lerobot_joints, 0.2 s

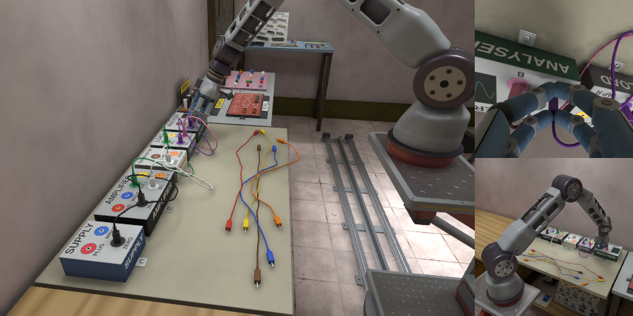R joints 26 49 90 44 28 -174, 918 -238 89, 43 16 -89, -34 94 0, 0, tips 18 -3 145, 18 6 146, -18 7 146, -18 -9 147. Torso joints 467. Base. Camera 659 776 514, 9 -86 -49, -99 -11 2
{"j1.pos": 26.5, "j2.pos": 49.5, "j3.pos": 90.1, "j4.pos": 44.3, "j5.pos": 28.2, "j6.pos": -173.7, "grip.pos": 0, "thumb_x.pos": 18.4, "thumb_y.pos": -3.3, "thumb_z.pos": 145.3, "index_x.pos": 18.4, "index_y.pos": 5.5, "index_z.pos": 145.5, "middle_x.pos": -18.4, "middle_y.pos": 7.0, "middle_z.pos": 146.3, "ring_x.pos": -18.4, "ring_y.pos": -8.7, "ring_z.pos": 146.8, "t1.pos": 467.0, "forward.pos": 0.0, "left.pos": 0.0, "turn_left.pos": 0.0}

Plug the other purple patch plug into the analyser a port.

{"j1.pos": 26.3, "j2.pos": 50.9, "j3.pos": 89.6, "j4.pos": 44.1, "j5.pos": 27.8, "j6.pos": -173.5, "grip.pos": 0, "thumb_x.pos": 18.4, "thumb_y.pos": 28.0, "thumb_z.pos": 121.9, "index_x.pos": 18.4, "index_y.pos": -38.1, "index_z.pos": 108.6, "middle_x.pos": -18.4, "middle_y.pos": -38.3, "middle_z.pos": 108.1, "ring_x.pos": -18.4, "ring_y.pos": 38.7, "ring_z.pos": 107.3, "t1.pos": 466.6, "forward.pos": 0.0, "left.pos": -0.1, "turn_left.pos": 0.0}
